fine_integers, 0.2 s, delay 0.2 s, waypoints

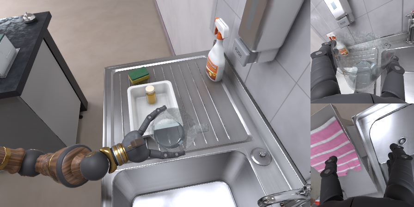R 700 -236 1114, 0 0 -100, 0 100 0, 126, tips 0 -75 145, 23 74 147, 0 74 147, -23 74 147. L 657 450 1216, 80 60 -7, 51 -73 -46, 122, tips 0 72 146, 23 -69 147, 0 -68 148, -23 -66 148. Camera 710 144 1735, -17 61 -77, 98 17 -8
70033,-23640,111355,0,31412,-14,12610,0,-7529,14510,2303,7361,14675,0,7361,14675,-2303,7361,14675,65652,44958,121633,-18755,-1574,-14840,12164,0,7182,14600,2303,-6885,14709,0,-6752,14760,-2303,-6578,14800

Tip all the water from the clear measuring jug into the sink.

70002,-23676,111370,6,31411,-10,12610,0,-7528,14510,2303,7361,14675,0,7361,14675,-2303,7360,14675,67009,41292,120291,-18387,266,-14169,10678,0,4308,15232,2303,-4650,15097,0,-4822,15115,-2303,-4779,15095
